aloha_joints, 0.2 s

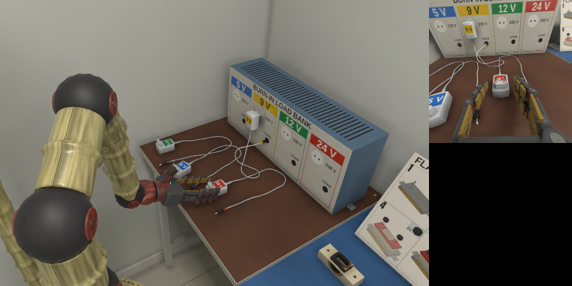R joints -48 -1 59 108 -116 61 -13, 521 220 44, 91 -16 -37, -18 -98 -1, 64. Torso joints 149. Base. Camera -22 -417 883, 53 59 -62, 75 -66 1
[-0.839, -0.016, 1.022, 1.879, -2.019, 1.070, -0.235, 0.48, 0.149, 0.000, 0.000, 0.000]

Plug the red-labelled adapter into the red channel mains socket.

[-0.808, 0.011, 1.038, 1.847, -2.064, 1.071, -0.215, 0.48, 0.149, 0.000, 0.000, 0.000]
